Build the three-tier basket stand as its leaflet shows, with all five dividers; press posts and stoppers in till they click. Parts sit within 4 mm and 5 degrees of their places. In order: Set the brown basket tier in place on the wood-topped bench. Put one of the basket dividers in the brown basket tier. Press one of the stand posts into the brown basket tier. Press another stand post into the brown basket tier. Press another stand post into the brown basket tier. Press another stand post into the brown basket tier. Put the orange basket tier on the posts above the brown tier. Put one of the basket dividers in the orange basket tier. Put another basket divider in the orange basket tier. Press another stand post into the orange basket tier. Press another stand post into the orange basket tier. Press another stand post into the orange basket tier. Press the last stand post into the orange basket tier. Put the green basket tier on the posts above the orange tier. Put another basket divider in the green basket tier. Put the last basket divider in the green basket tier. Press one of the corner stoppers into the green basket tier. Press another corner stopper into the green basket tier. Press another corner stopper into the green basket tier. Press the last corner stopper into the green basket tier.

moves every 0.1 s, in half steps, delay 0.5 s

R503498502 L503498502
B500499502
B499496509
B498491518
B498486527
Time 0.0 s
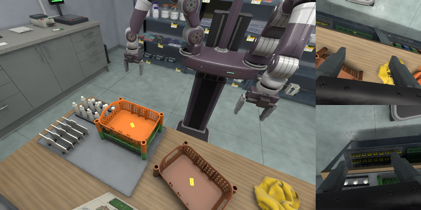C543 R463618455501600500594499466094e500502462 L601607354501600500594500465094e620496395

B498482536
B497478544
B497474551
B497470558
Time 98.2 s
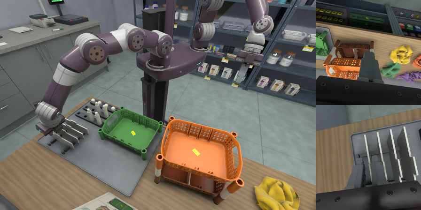C543 R374647353455587522544500590017e440552373 L594586387484593468589500454000e582490458

hold
R502498501500498500482
hold
R501498503500500500500
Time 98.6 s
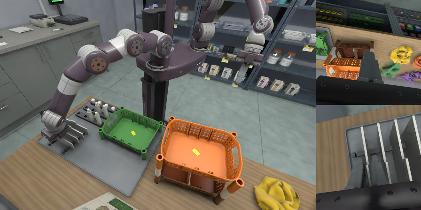C543 R374655353455587522544500590017e440557373 L594586387484593468589500454000e582490458

hold
hold
R502498501
hold
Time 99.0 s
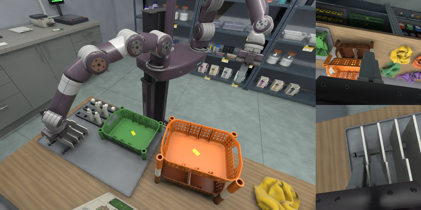C543 R374655353455587522543500590008e440557373 L594586387484593468589500454000e582490458

hold
R502486501
R503470502
R509444501
R520422498500496500500
R543408493500492500500
R568404487500488500500
R588412480501482498500
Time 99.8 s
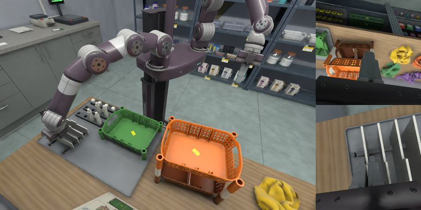C543 R374654353455587522543500590007e440556373 L594586387484593468589500454000e582490458

R599422477501478498500
R606432477501474498500
R610440474502472497500
R616446473502470497500
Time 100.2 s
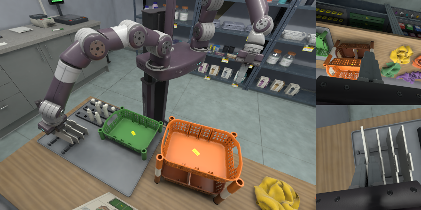C543 R379639352453586519540501592007e443540373 L594586387484593468589500454000e582490458

R617448474501468498500
R617452474501466498500
R619456470501464498500
R619460470501462498500
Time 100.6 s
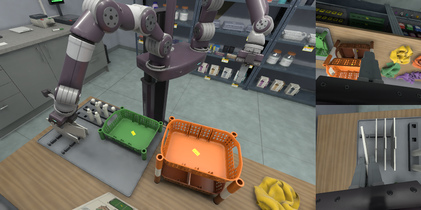C543 R399622347450586511524501597007e457518374 L594586387484593468589500454000e582490457

R621460471501460498500
R624462471501460498500
R624464471501460498500
R624466471499460497500
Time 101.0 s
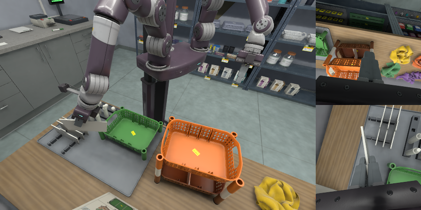C543 R424610340449586499500501600007e474505377 L594586387484593468589500454000e582490457

R626466472499458497500
R625468473501458498500
R626468472501460498500
R627470473501460498500
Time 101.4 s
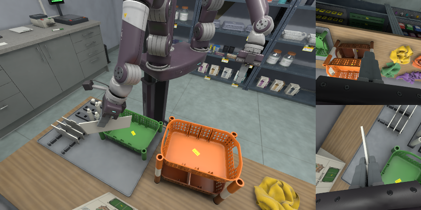C543 R450602333451586485471500596007e489496382 L594586387484593468589500454000e582490457

R629472469499460497500
R628476471499462497500
R630478472501462498500
R630482472501464498500
